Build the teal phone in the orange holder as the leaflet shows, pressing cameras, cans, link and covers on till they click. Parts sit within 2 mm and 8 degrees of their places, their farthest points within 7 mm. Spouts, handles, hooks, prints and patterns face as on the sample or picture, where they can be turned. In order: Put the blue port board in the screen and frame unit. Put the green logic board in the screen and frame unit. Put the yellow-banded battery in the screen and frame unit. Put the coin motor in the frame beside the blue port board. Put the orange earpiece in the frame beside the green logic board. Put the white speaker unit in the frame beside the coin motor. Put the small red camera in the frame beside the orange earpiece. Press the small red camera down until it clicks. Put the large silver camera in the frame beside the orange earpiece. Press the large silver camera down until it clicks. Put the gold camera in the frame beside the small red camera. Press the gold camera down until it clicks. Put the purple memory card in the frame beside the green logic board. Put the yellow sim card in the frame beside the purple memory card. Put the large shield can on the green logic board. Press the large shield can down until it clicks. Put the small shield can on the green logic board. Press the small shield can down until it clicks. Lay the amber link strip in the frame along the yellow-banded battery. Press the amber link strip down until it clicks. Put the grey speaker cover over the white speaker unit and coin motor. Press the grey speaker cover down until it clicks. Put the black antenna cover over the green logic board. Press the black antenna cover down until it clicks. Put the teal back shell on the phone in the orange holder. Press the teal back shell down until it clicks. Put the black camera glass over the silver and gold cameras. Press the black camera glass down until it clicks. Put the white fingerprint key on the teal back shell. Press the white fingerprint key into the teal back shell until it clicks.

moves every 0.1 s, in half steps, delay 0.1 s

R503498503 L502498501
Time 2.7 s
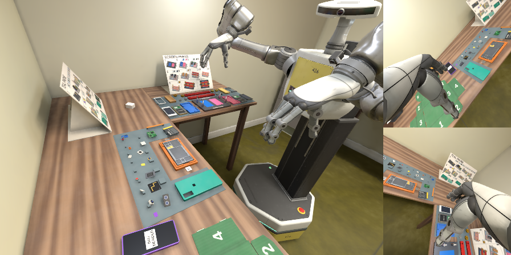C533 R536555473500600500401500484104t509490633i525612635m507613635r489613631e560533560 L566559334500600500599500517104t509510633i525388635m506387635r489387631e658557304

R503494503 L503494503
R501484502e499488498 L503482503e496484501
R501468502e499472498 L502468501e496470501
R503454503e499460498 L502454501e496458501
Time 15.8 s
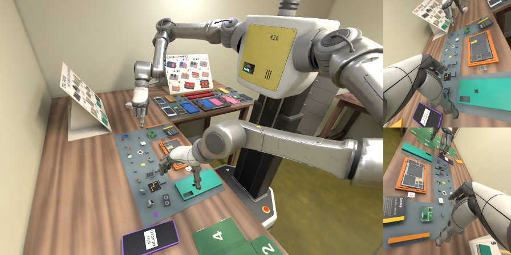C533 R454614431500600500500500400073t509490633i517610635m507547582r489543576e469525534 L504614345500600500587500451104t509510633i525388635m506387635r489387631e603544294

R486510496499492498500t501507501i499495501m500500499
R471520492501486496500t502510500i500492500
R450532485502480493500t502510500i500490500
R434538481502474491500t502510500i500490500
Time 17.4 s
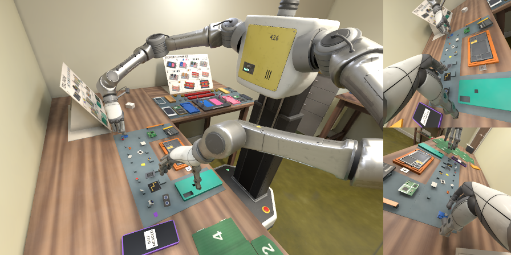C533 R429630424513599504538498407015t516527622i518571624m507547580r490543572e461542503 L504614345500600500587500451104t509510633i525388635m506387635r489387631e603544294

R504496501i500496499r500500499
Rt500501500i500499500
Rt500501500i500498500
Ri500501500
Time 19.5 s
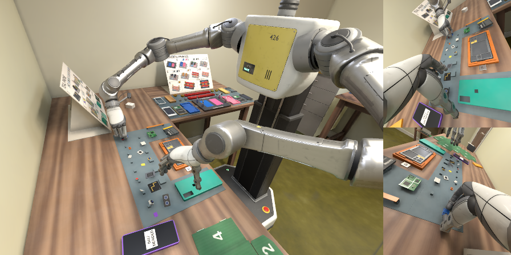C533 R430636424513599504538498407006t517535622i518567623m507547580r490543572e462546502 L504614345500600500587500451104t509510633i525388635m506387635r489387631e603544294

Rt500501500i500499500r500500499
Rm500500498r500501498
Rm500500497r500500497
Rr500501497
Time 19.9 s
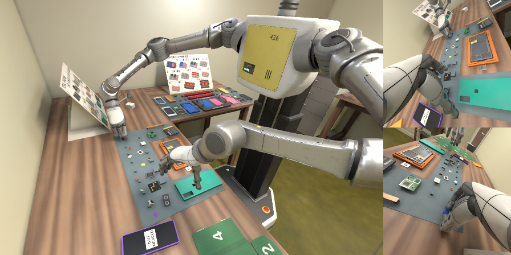C533 R430636424513599504538498407005t517535622i518566624m507547579r490543571e462546502 L504614345500600500587500451104t509510633i525388635m506387635r489387631e603544294

Rm500500498
hold
R502498501
R501492502
R502480501
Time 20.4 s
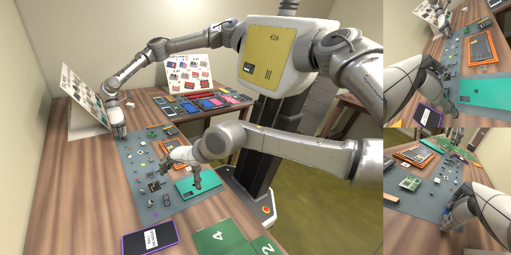C533 R430636424513599504538498407005t517535622i518566624m507547576r490544568e462546502 L504614345500600500587500450104t509510633i525388635m506387635r489387631e603544294

R506464498t500502499i500498499e492476500
R515456494501500498500
R546460479501498496500
R577474464501498496500
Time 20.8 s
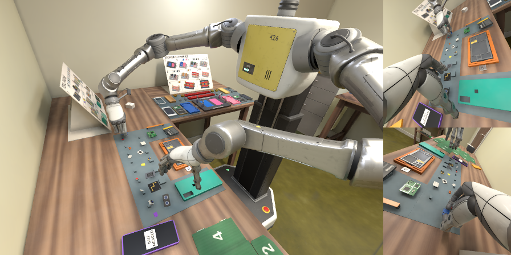C533 R431632424513599504538499407005t517535622i518566624m507547576r490544568e461541503 L504614345500600500587500450104t509510633i525388635m506387635r489387631e603544293

R597486454503498495500
R605492452503498495500e494484485
R607498451503498495500
R607498451501498496500
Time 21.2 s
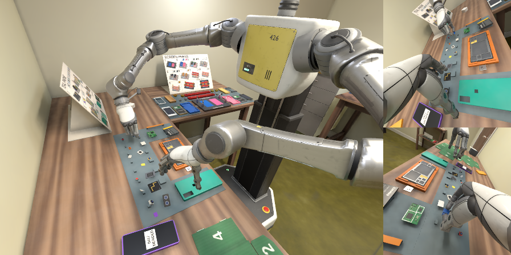C533 R450627415517598506539499408005t517535622i518566624m507547576r490544568e460537504 L504614345500600500587500451104t509510633i525388635m506387635r489387631e603544293

R607498451501498496500
R607498451501498496500e495498460
R607498451501498496500e495496452
R607498451501498496500e496498447
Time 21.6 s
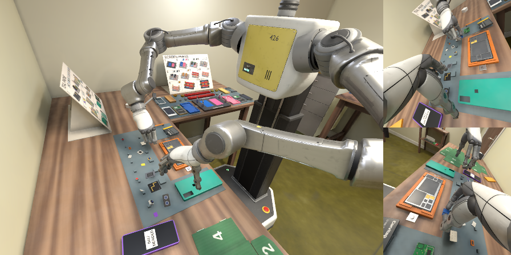C533 R472627404519598508540500409005t517535622i518566624m507547576r490544568e459535498 L504614345500600500587500450104t509510633i525388635m506387635r489387631e603544293

R607500451503498495500e498504440
R605500454502498493500e501512437
R600498455
R591500460501500496500
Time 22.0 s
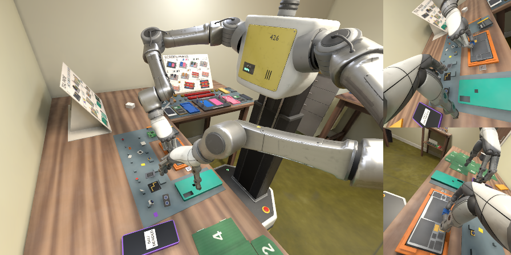C533 R494627394523597511542500409005t517535622i518566624m507547576r490544568e458535486 L504614344500600500587500451104t509510633i525388635m506387635r489387631e603544294

R569504470
R547510483499500498500
R523514494499498498500
R508516500
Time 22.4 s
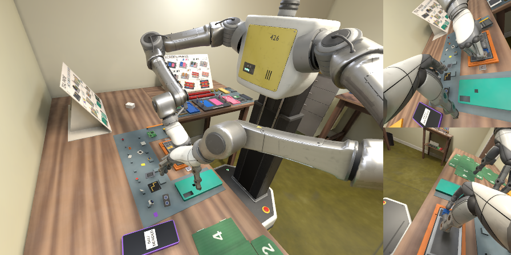C533 R509628387524596512542500409005t517535622i518566624m507547576r490544568e460540478 L504614344500600500587500450104t509510633i525388635m506387635r489387631e603544293

hold
hold
hold
hold
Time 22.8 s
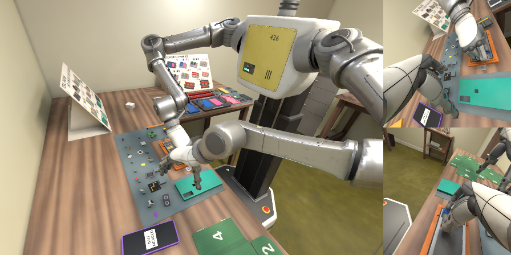C533 R510631387525596512543500410005t517535622i518566624m507547576r490544568e460542477 L504614344500600500587500451104t509510633i525388635m506387635r489387631e603544293

R501502502500498500500
R501506502500496500500 L501498502
R501506502500496500500
R501504504
hold
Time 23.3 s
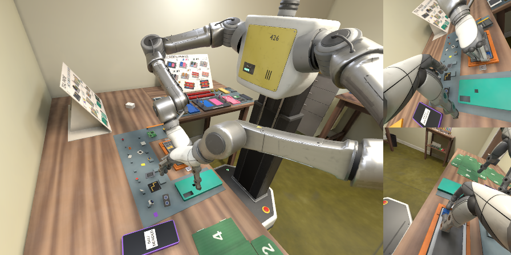C533 R509632387525596512544500410005t517535622i518566624m507547576r490544568e460542476 L504614344500600500587500451104t509510633i525388635m506387635r489387631e603544293

hold
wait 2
Rt500501500
Ri500499500
Rt500499500i500501500
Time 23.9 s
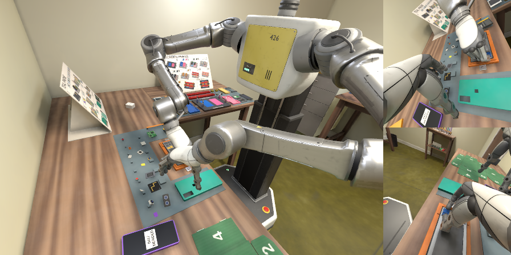C533 R509632387525596512545500411005t517535622i518566624m507547576r490544568e460542476 L504614344500600500587500451104t509510633i525388635m506387635r489387631e603544293

hold
Rt500498500i500502500
Rt500498500i500502500m500500501r500500501
Rt500498500m500500502r500499502
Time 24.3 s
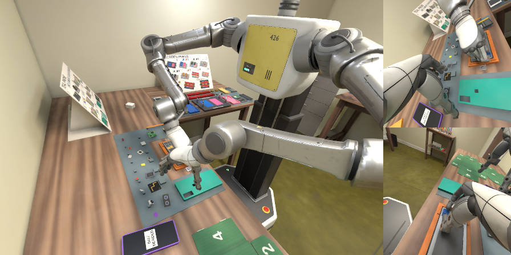C533 R509632387525596512545500411006t517534622i518567624m507547576r490544568e460542476 L504614344500600500587500451104t509510633i525388635m506387635r489387631e603544293

R502498501r500499503
Rm500500502
R502492501m500500502
R501486502
R501482502
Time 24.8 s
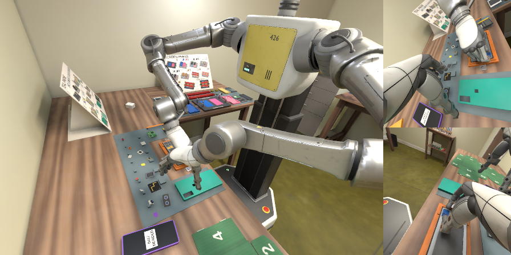C533 R509632387525596512545500411009t517533622i518569624m507547579r490543571e460542476 L504614344500600500587500451104t509510633i525388635m506387635r489387631e603544293

R501482504
R503488503
hold
R502498501
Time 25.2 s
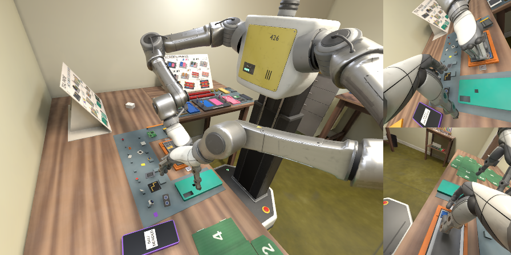C533 R509629387525596512545500411009t517533622i518569624m507547580r490543571e460540477 L504614344500600500587500450104t509510633i525388635m506387635r489387631e603544293

hold
R501496504500502500500t499498500i499502500
R493488510501516502500t499494500i499505500
R483478521501534504500t499492500i499508500
R462480542499550504500
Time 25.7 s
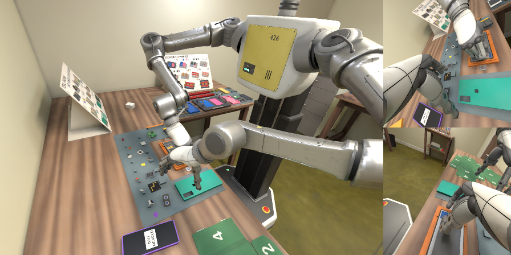C533 R509628387525596512541500409012t516531622i518571624m507547580r490543571e460540478 L504614344500600500587500450104t509510633i525388635m506387635r489387631e603544293

R442488560500560506500
R429496572500564506500
R425500573500564506500
R425502573502564506500
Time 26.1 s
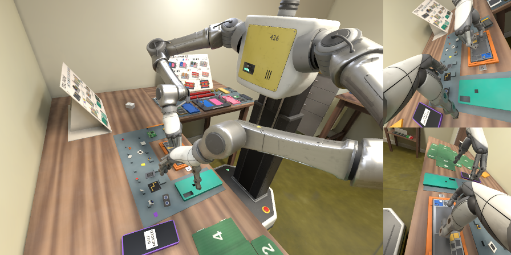C533 R498625397524597502502502400021t515524622i517577624m507547580r490543571e463550503 L504614345500600500587500450104t509510633i525388635m506387635r489387631e603544293

R423502573502564508500
R423500573502564508500
R424500575502564508500
R424500575502564508500e540516561
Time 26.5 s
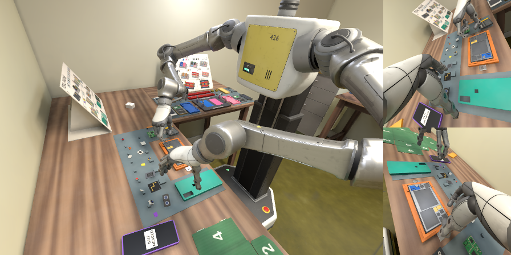C533 R482625412519598493458502409022t515524622i517577624m507547580r490543571e473558525 L504614345500600500587500451104t509510633i525388635m506387635r489387631e603544293

R427502572502562508500e535512550
R438502559502560508500
R452506545502556506500
R473512528502544506500
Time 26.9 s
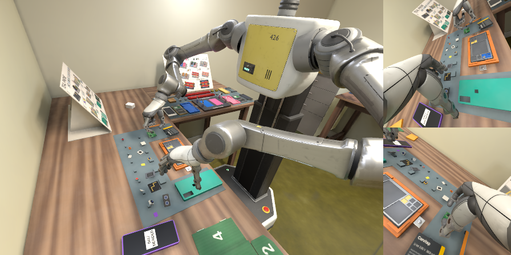C533 R468625425512599488426501432022t515524622i517577624m507547580r490543571e481561536 L504614345500600500587500451104t509510633i525388635m506387635r489387631e603544294

R487518514503530503500
R497514505503516503500
hold
hold
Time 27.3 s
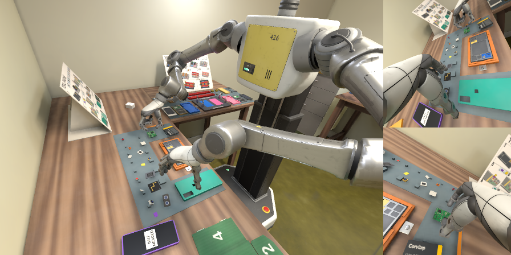C533 R462628429506599487410499456022t515524622i517577624m507547580r490543571e484567536 L504614345500600500587500451104t509510633i525388635m506387635r489387631e603544294

hold
R502510499
R501522498
R501526496
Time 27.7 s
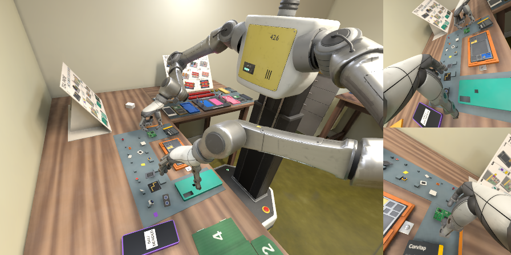C533 R462629429505599487410499456022t515524622i517577624m507547580r490543571e485568536 L504614345500600500587500450104t509510633i525388635m506387635r489387631e603544294

R501520498
R503514497
R502510499
hold
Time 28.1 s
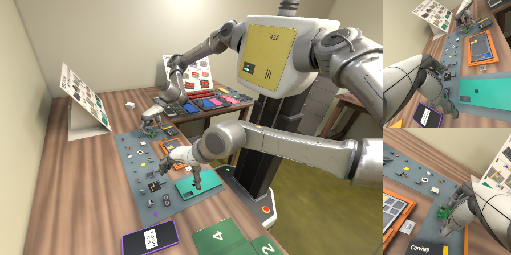C533 R462634428505599487410499456022t515524622i517577624m507547580r490543571e486571534 L504614345500600500587500451104t509510633i525388635m506387635r489387631e603544294

hold
hold
Rt500503500i500496500
Rt501505500i501495500
Ri501495500
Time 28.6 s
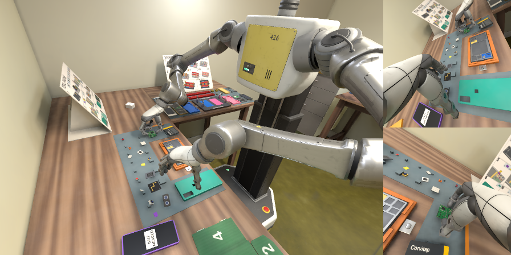C533 R462634429505599487410499456019t516526622i517575624m507547580r490543571e486571534 L504614345500600500587500451104t509510633i525388635m506387635r489387631e603544294

Rt501504500i501496500
Rt500501500i500497499
Rm500500498r500500498
Rm500500497
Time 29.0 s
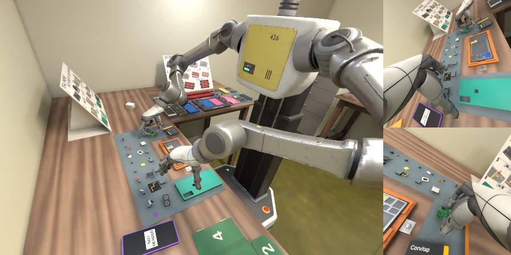C533 R462634429505599487410499456017t516527622i518574624m507547580r490543571e486571534 L504614345500600500587500451104t509510633i525388635m506387635r489387631e603544294

Ri500498499r500501497
hold
hold
R502492501
R502482501e490486501
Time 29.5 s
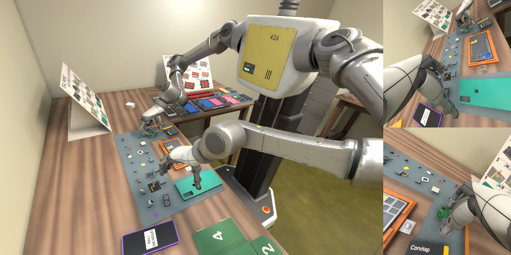C533 R462634429505599487410499456017t516527622i517574624m507547577r490544568e486571534 L504614345500600500587500451104t509510633i525388635m506387635r489387631e603544294

R508470498498500499500
R518466491
R543472475498500499500
R568484462495500497500
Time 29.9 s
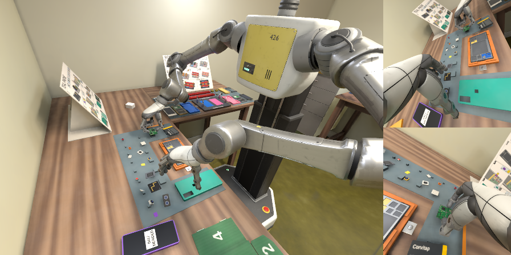C533 R463630428505599486410499456017t516527622i517574624m507547577r490544568e485569535 L504614345500600500587500450104t509510633i525388635m506387635r489387631e603544294

R587494453495500495500e511550457
R590498450495500495500e513554449
R587500449495500497500e517556443
R579502455495500497500e521550448
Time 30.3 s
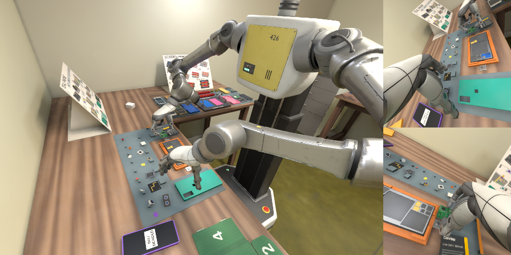C533 R480627419508598483410500457017t516527622i517574624m507547577r490544568e487578527 L504614345500600500587500450104t509510633i525388635m506387635r489387631e603544293

R561506466495500497500e518538462
R540510480
R521514492498498499500
R508514498
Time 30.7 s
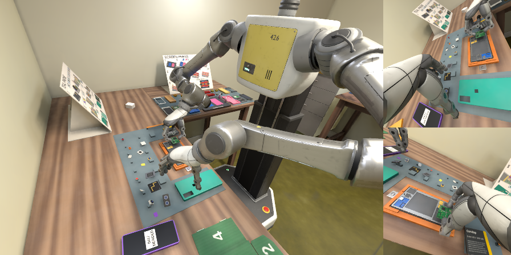C533 R493629411509598480410499457017t516527622i517573624m507547577r490544568e491587518 L504614344500600500587500450104t509510633i525388635m506387635r489387631e603544294

R502510501
hold
hold
hold
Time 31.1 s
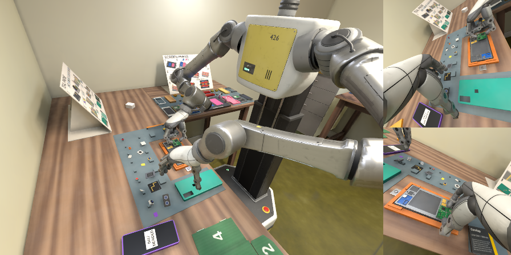C533 R494631410510597479410500456017t516527622i517573624m507547577r490544568e492588519 L504614345500600500587500451104t509510633i525388635m506387635r489387631e603544294

R498500501499500496500
R496504501496500495500
hold
R501502502
hold
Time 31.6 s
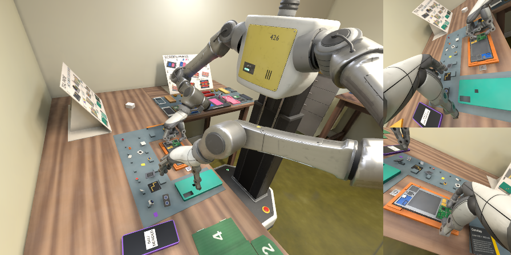C533 R493631410512597478410501456017t516527622i517573624m507547577r490544568e492588520 L504614345500600500587500451104t509510633i525388635m506387635r489387631e603544294

hold
hold
Ri500499500
Rt500499500i500499500
Ri500501500
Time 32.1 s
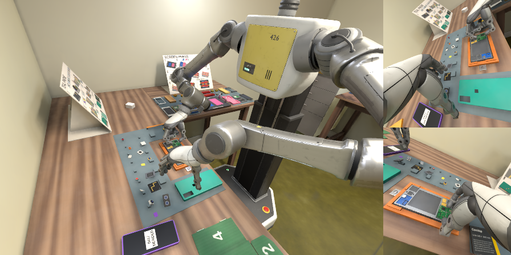C533 R493632410512597478410501456017t516527622i517574624m507547577r490544568e493588520 L504614345500600500587500451104t509510633i525388635m506387635r489387631e603544294

hold
Rt500498500i500503500m500500501r500500501
Rt500499500m500500502r500499502
Rm500500503r500499503
hold
